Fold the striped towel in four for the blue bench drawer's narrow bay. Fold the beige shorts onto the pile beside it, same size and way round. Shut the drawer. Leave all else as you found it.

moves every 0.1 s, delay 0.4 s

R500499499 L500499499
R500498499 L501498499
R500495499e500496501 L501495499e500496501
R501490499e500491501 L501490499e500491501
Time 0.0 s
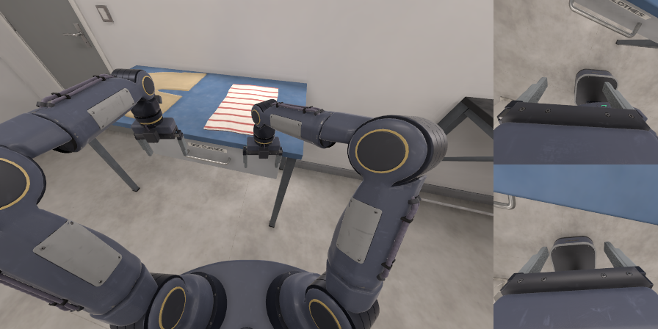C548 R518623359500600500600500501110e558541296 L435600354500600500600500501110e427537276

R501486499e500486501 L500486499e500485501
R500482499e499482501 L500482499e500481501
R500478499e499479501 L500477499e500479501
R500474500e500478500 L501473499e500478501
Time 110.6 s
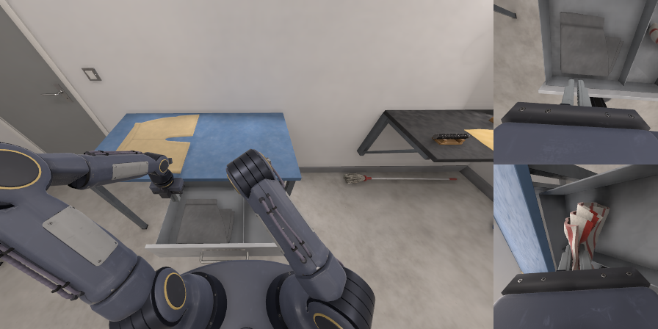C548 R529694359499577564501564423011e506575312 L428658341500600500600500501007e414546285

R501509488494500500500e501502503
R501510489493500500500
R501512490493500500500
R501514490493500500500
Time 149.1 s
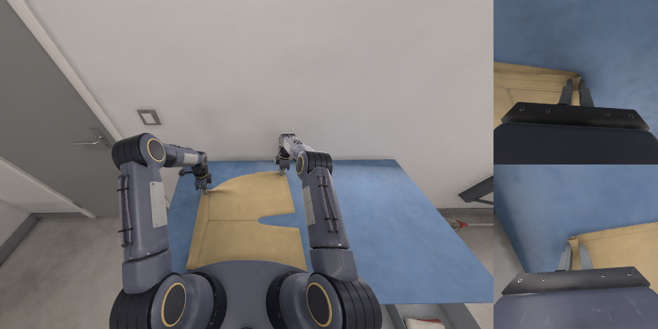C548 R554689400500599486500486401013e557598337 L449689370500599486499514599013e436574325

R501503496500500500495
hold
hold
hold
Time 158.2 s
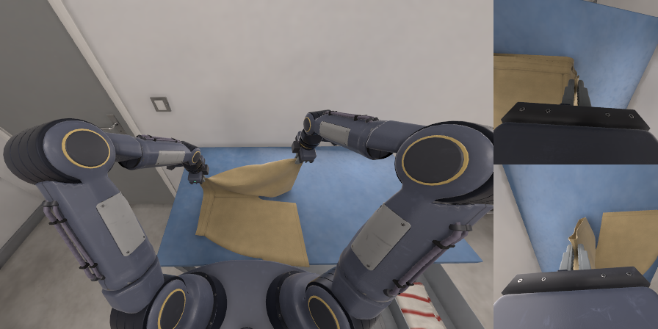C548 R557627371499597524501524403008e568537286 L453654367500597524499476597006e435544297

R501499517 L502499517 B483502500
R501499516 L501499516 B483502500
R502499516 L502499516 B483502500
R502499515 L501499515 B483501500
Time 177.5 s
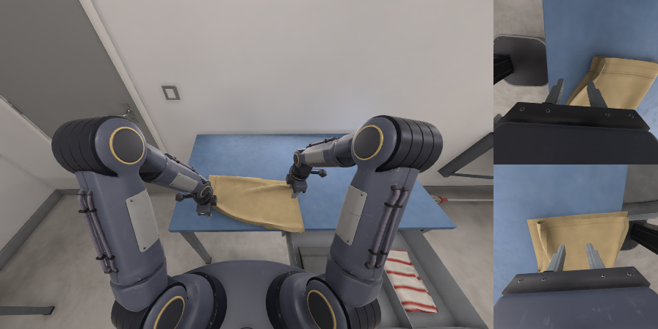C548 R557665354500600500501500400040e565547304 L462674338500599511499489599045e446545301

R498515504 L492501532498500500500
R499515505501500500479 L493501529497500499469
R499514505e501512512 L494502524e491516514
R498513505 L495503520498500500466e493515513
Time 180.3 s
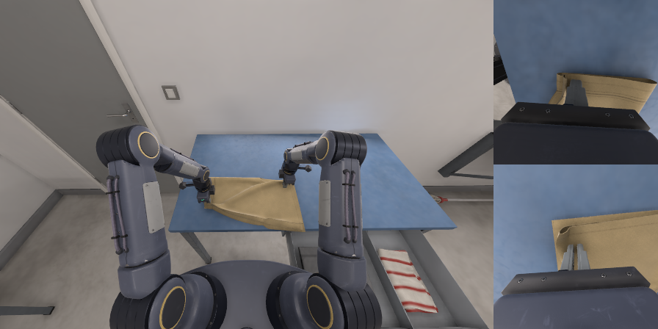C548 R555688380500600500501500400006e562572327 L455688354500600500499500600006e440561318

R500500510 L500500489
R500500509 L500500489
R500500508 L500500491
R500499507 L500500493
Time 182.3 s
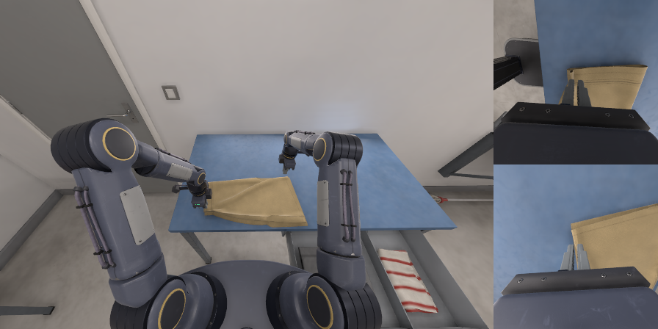C548 R556675393500600500501500400006e561573327 L455675343500600500499500600006e438550305

R474492467503481494508 L497495529501520500517
R474493468503481494500 L497496528501520500500
R474494468503482494507 L497496526501520500510
R474495470503482494500 L497496525502520500500
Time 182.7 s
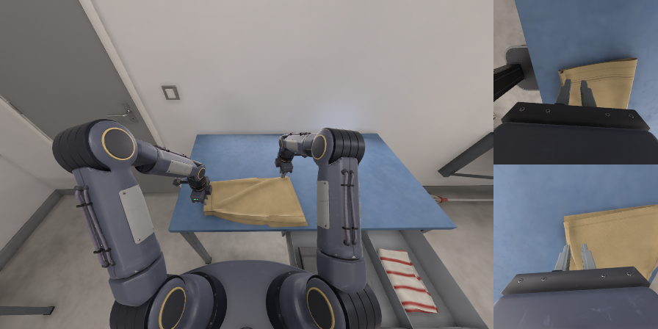C548 R549673384506600504517503402021e557564322 L455674351500600501518499598026e435552308

R474496472503482494508 L498497523502520500510
R473496473503482493500 L498498521501520500500
R473496475503482493507 L498499519501519500510
R472497478502482494500 L497499516502519500500
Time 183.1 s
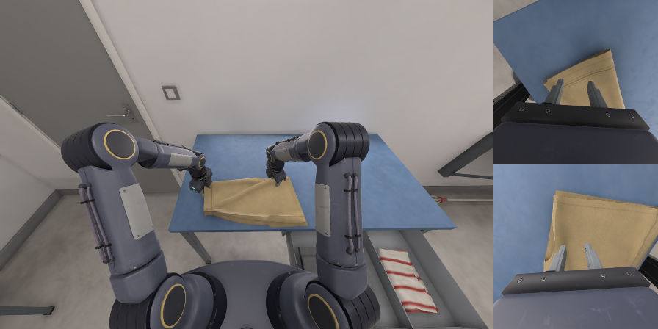C548 R536671370513598512547504412042e549555315 L453672364501600502549498587053e432557312

R472498479502482494508 L498499514502519500500
R472498482503482494500 L498499512501518500500
R471498483503481494507 L498501512501518500500e491513506
R470499486503482494500 L497503511501517500500
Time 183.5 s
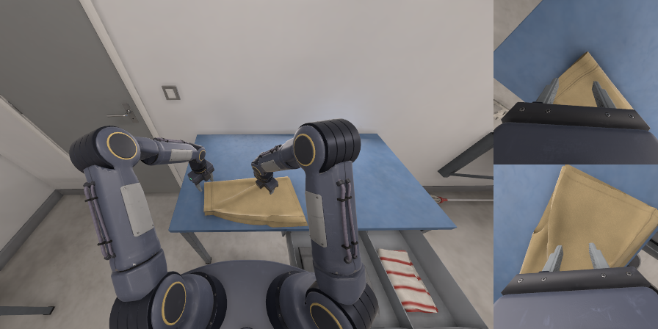C548 R526670361518597519566503425050e538551307 L452672372502600503569496572066e429561315

R469499489503483494500 L498504510501516500500
R467499491503484496500 L499504509501516500500
R467501491502487498500e484504494 L499505508501516500500
R465502491502488499500 L499506508501516500500
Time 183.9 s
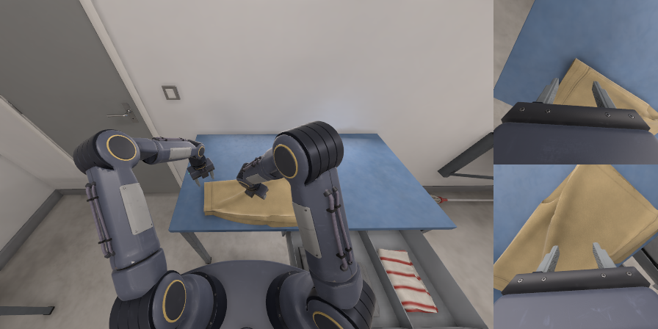C548 R514669355520594528584499445065e527549301 L451672377503600504585496552066e426566317

R463503492502489500500 L499507506501516500500
R462504492502489500500 L499505504501516500500
R462505492502489500500 L500505501501515500500
R463506492502488499500 L501505500501510500500
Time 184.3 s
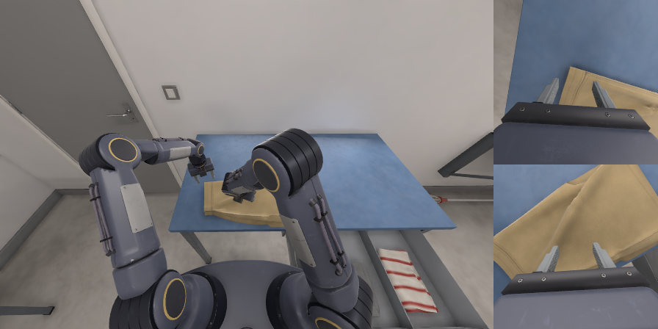C548 R499669351518592535593496464065e518551297 L450675381504600504595495530066e424570319

R464506493502488499500 L501504500
R466507493502488500500 L501504499
R468507494502489500500 L501504499500500500500
R470508495502489500500 L501504499
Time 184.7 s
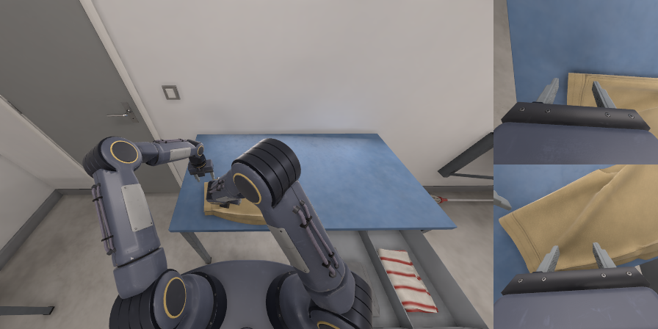C548 R483672348512591540598496479065e510554294 L450677382505600504599495511066e423573321

R473507496502488500500 L501503499
R477507497502488500500 L501503498
R481506498502489500500 L501503498
R486506500 L501504499
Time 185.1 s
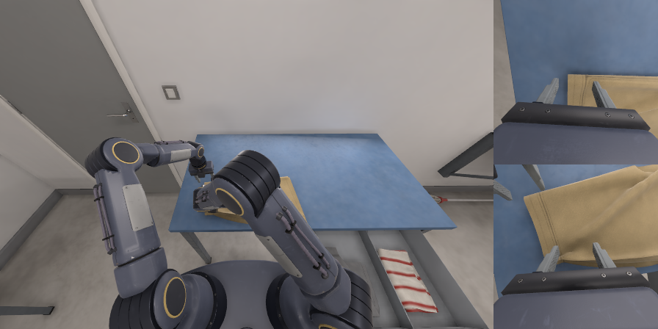C548 R469675346506589544600495495065e502559292 L450679382505600504599494510066e423574321

R489506501501498500500 L501504499
R491507502 L501504498
R491507503 L501503497
R493507504e497510510 L501503497
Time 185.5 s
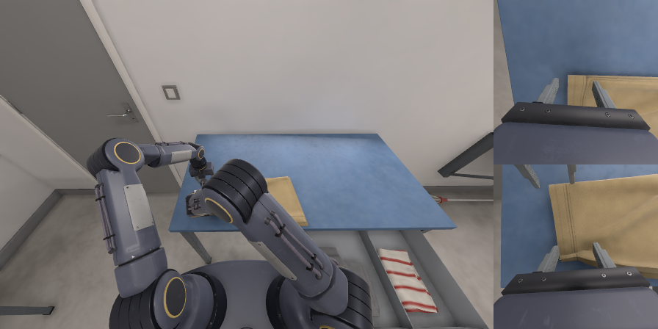C548 R461678346500588547599495510065e498563291 L450681382505600504599495510066e423575322

R495507504e498509509 L501503498
R498504503
hold
hold
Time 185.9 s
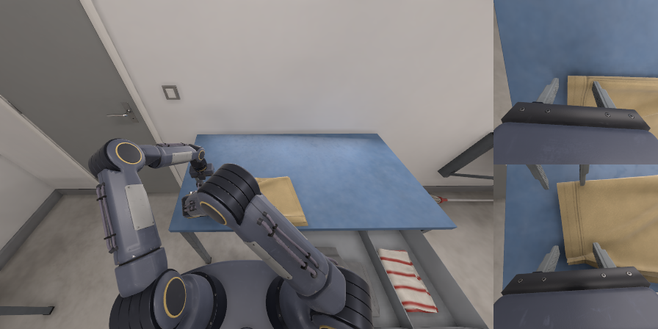C548 R457681347500588547599495510065e496567293 L450683382505600504599494510066e423576322

hold
hold
hold
hold
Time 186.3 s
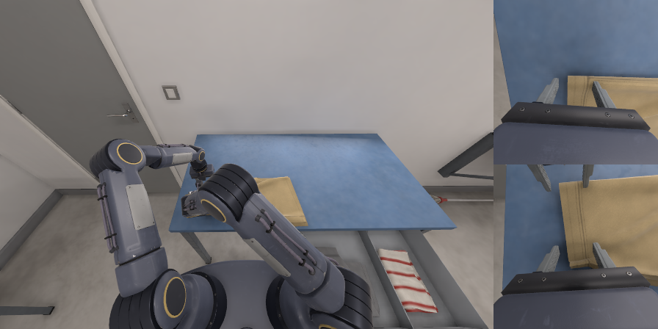C548 R456683348500588547599495510065e495568294 L450684381505600504599495510066e423576322

R502499499 L502499499
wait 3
R503501497501500500500 L504501495498500500500
R505503496503499501500 L507502491497500500500
R505504496504499501500 L508503491497500500500
R504504498503500501500 L505504493497500501500
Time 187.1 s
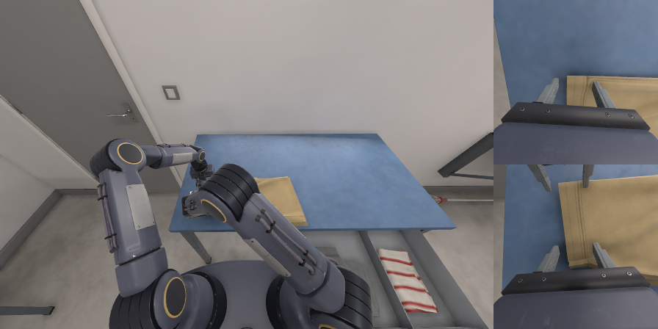C548 R456683348500588547599495510065e496568294 L451684381505600504599495510066e423576323

R502505499502500500500 L503505496
R501506499501500500500 L502505499499500500500
R500506499 L501506499
R501506499 L501506499
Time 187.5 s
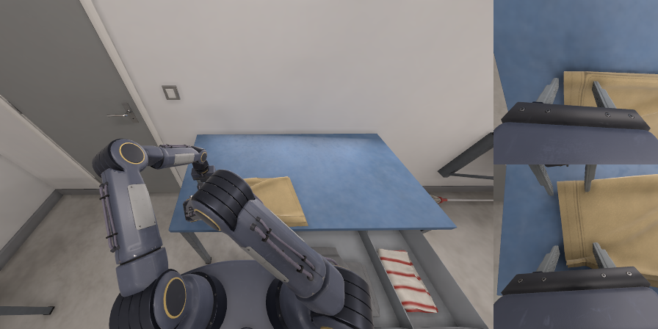C548 R458684347499586551599495510065e492569289 L453686379505600500599495510066e424577324

R501506499 L501506499
R501506499500500500495 L501506500500500500494
R502504499 L502505499
R504503499500500500489 L503504499500500500489
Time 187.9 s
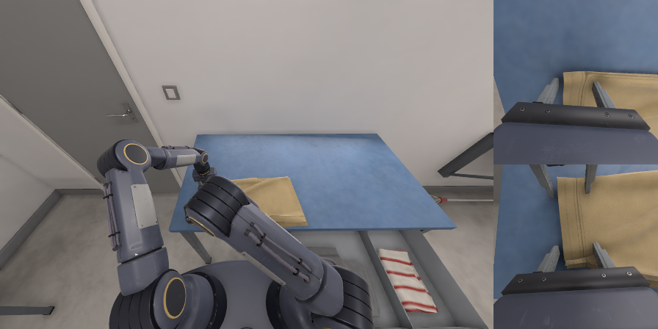C548 R458687347499586552599495510065e490571288 L453688378505600499599495511066e425579325

R505503500 L504504499500500500500
R504503499499500500494 L505504499500500500486
R505503499 L503504498
R504503499500500500493 L503504498499500500492
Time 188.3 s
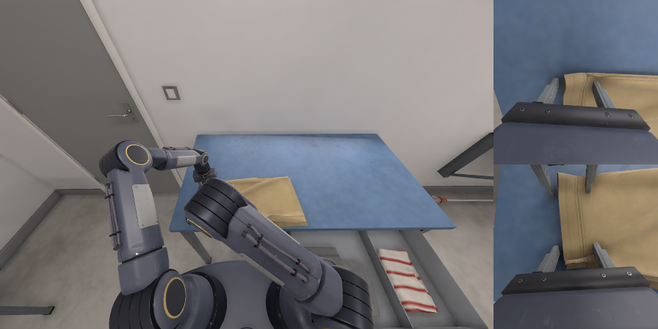C548 R458688348500585552599494510055e489572288 L454689379506600500599494510057e424580326

R505503499500500499500 L504504498
R504503499499500499494 L503504498500500500495
R505503499 L504504499500500500500
R505503499499500500494 L503504498499500500494
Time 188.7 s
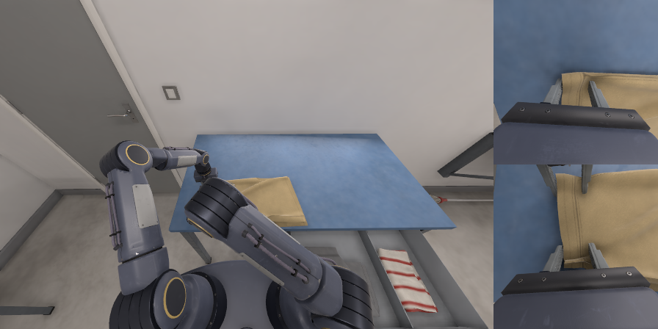C548 R459688348500585552599493510043e489572288 L455689379507600500599493510042e425580326

R506503499500500499500 L504504498499500499500
R505503499500500499494 L503504498500500499494
R506503499500500498500 L504504499500500499500
R505504499499500498493 L504504499500500499493
